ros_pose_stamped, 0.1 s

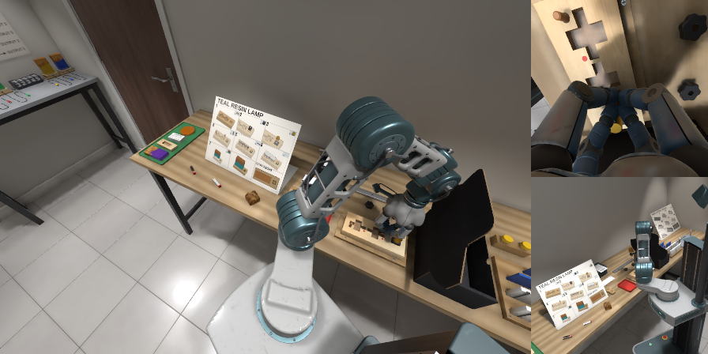R 20 -422 65, 1 2 -100, -59 -81 -2, 1, tips 0 -13 156, 10 0 157, 0 7 157, -9 0 157. Base. Camera 3 115 698, 53 -41 -74, -61 -79 0
pose: {position: {x: 0.0199, y: -0.4224, z: 0.0649}, orientation: {x: -0.951, y: 0.310, z: 0.000, w: 0.008}}
gripper: {position: 0.0010}
thumb: {thumb_x: 0.0000, thumb_y: -0.0129, thumb_z: 0.1564}
index: {index_x: 0.0099, index_y: 0.0000, index_z: 0.1566}
middle: {middle_x: 0.0000, middle_y: 0.0070, middle_z: 0.1570}
ring: {ring_x: -0.0092, ring_y: 0.0000, ring_z: 0.1572}
base: {forward: 0.0000, left: 0.0000, turn_left: 0.000}

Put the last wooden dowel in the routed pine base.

pose: {position: {x: 0.0198, y: -0.4225, z: 0.0598}, orientation: {x: -0.951, y: 0.310, z: 0.000, w: 0.008}}
gripper: {position: 0.0000}
thumb: {thumb_x: 0.0000, thumb_y: 0.0116, thumb_z: 0.1400}
index: {index_x: -0.0241, index_y: -0.0030, index_z: 0.1296}
middle: {middle_x: 0.0000, middle_y: -0.0259, middle_z: 0.1310}
ring: {ring_x: 0.0268, ring_y: -0.0030, ring_z: 0.1272}
